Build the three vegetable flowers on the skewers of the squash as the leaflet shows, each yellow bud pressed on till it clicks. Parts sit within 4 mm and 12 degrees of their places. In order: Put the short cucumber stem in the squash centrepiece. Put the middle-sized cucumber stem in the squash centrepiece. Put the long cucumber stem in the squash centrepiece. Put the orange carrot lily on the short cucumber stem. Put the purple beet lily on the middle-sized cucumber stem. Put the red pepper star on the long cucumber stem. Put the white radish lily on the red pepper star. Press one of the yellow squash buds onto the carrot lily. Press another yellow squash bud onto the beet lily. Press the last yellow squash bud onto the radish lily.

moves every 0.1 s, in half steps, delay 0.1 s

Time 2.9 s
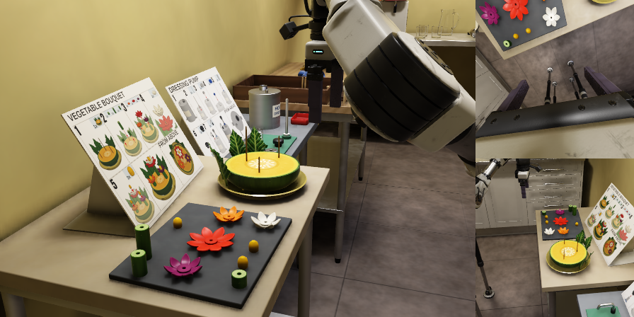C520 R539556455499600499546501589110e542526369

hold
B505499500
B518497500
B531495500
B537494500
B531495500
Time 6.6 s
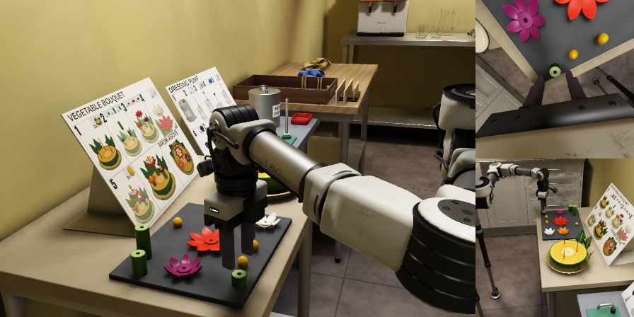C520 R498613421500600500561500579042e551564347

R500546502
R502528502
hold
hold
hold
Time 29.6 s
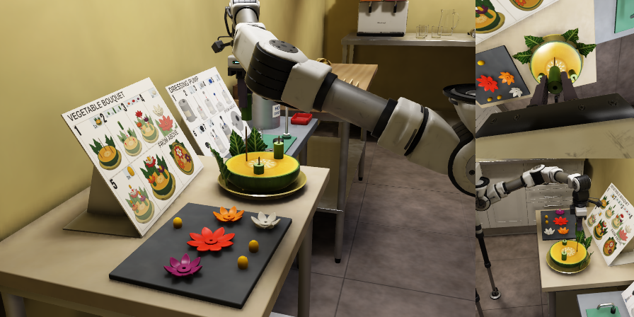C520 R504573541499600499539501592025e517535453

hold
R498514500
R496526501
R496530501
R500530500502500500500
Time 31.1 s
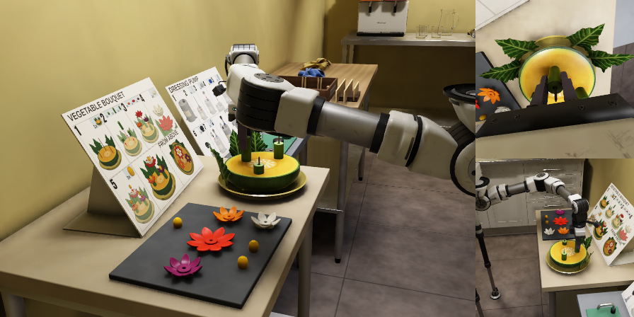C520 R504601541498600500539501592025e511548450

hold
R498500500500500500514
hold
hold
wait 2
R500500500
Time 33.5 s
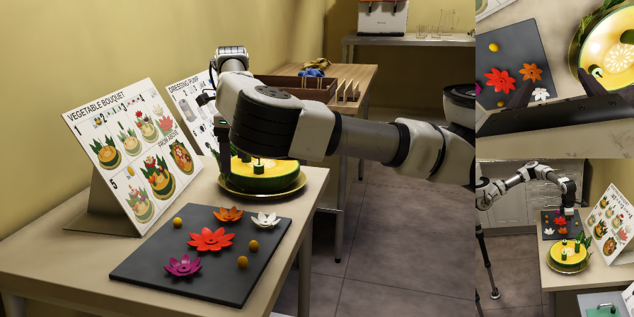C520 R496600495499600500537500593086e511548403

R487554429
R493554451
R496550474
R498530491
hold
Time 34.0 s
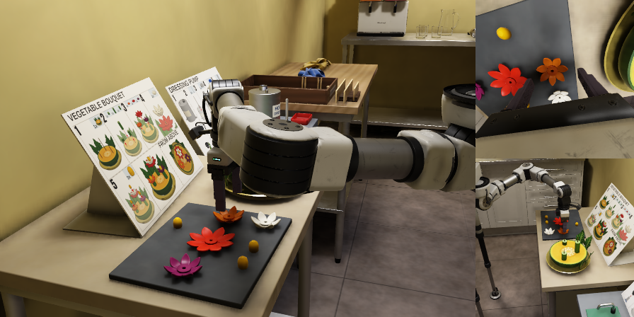C520 R494613482500600500537500593086e513554393

hold
hold
hold
R500514500500500498500
R498528500502500498500
R498530500
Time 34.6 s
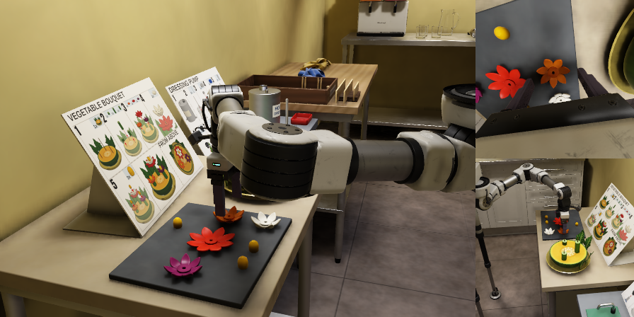C520 R494615481500600500537500593086e513555393

R500526500
R500514500
hold
R500500500
hold
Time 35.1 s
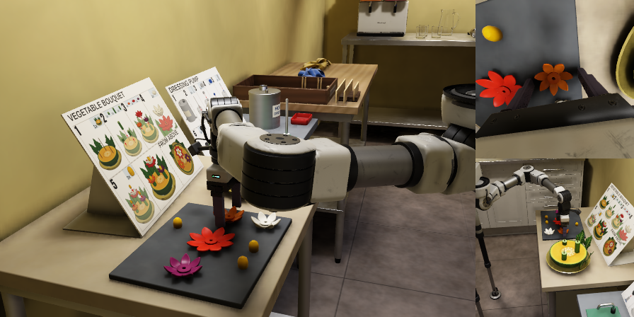C520 R493620481500600500537499593086e513558392

R500500500500500500460
R500500500500500500460
R500500500500500500460
hold
R500500500500500500460
R500500500500500500490
R500496500500500500490
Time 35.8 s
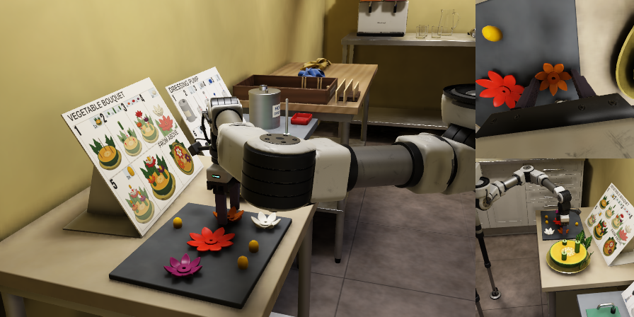C520 R493620481500600500537499593063e513558392

R503472505500500500490
R507446514500500500490
R516434537500502500500
R526436557498506500500
R533446571498508500500
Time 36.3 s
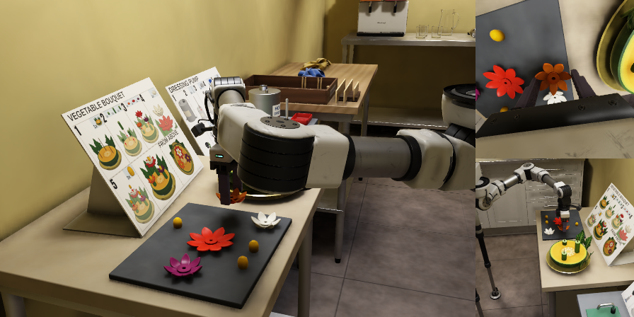C520 R496609487500600500538499593062e512553395

R538454578500508500500
R539458581500508500500
R539458583500508500500
R537458582500508500500
R536462578500508500500
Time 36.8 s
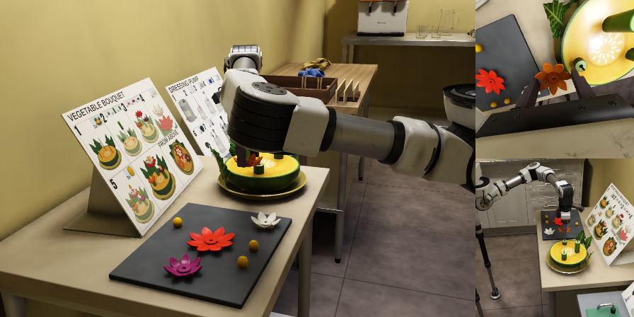C520 R507595511500600499545501589062e509544420

R528482560
R518504539502504500500
R508510518
hold
hold
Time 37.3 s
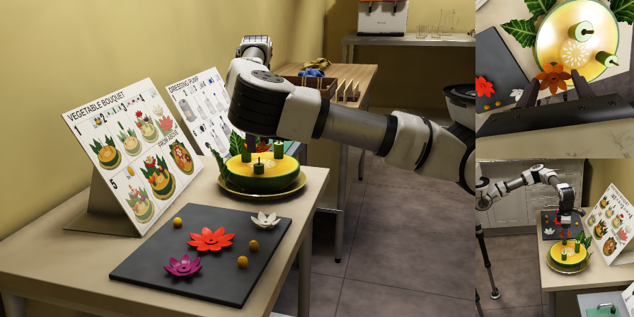C520 R511594520500600500548500588062e509543430

hold
hold
R502512500500498502500
R504522499500496502500
R504528499
R500528500
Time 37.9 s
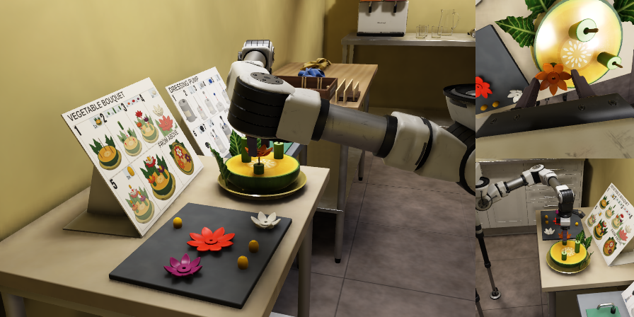C520 R512597520499600500547501588062e509544430

R498526500
R500522500
R500514500
hold
hold
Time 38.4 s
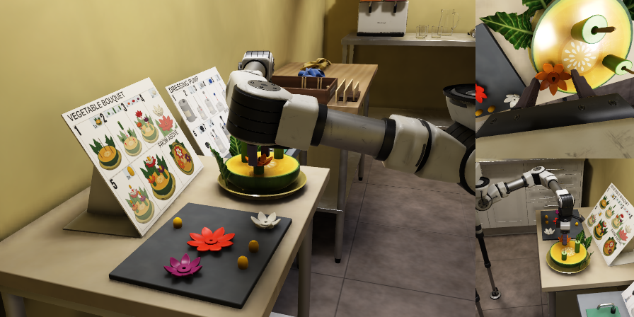C520 R512602520499600500547501588062e508547429

R500502500500500500516
hold
hold
hold
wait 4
R496468491500500500508
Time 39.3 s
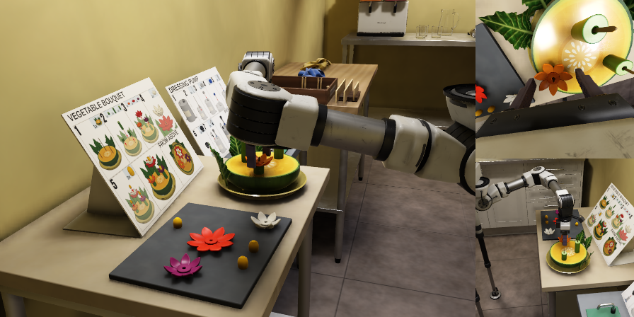C520 R512603520499600500547501588078e508547429

R490442479
R479450450
R467474421
R460500405
R460516405
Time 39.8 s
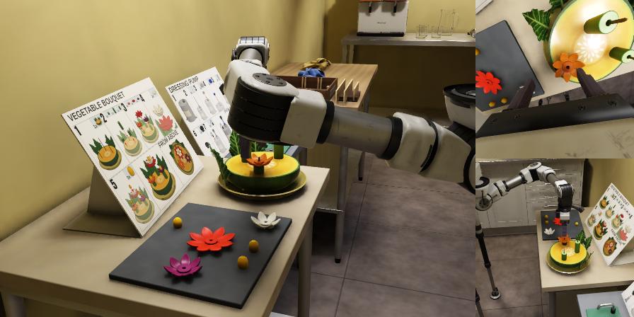C520 R507593510499600500547500589086e509543419

R460522405500500500500
R458522404
R457522402500498500500
R459522402
R458522404
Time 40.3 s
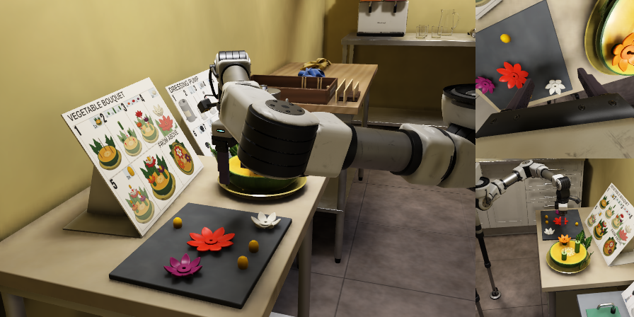C520 R496598483499600501546500589086e513548394

R458522404
R458522404
R458522404
R459520402
R459522402
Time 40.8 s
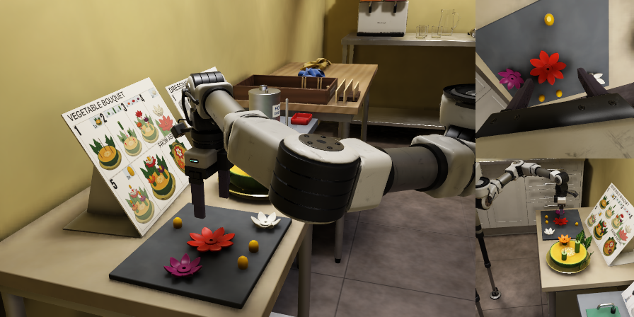C520 R485604457500600500546500589086e523554374

R458522404
R459522409
R470528432500498500500
R481534457
R490522479
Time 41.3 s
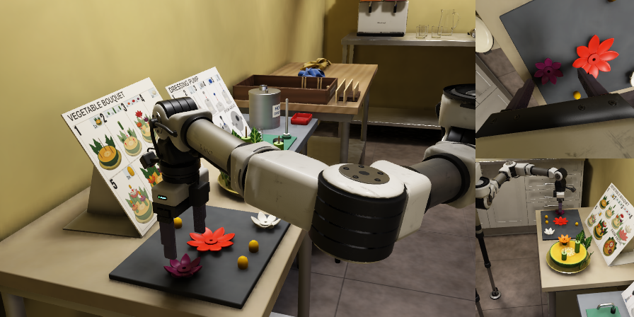C520 R475611433500600501545499589086e532559362

R497508493
hold
hold
hold
R500514502500502502500
R500528500
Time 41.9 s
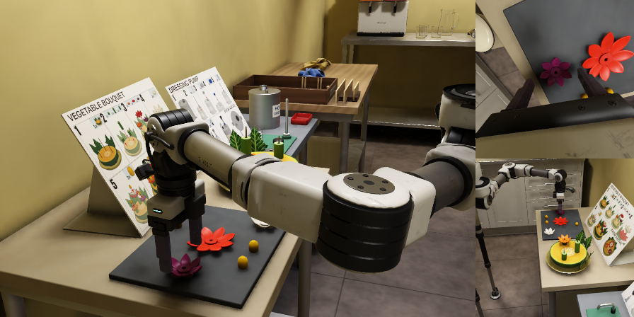C520 R473614430500600500545500589086e533560361

R500532500
R500526500
R500516500
hold
hold
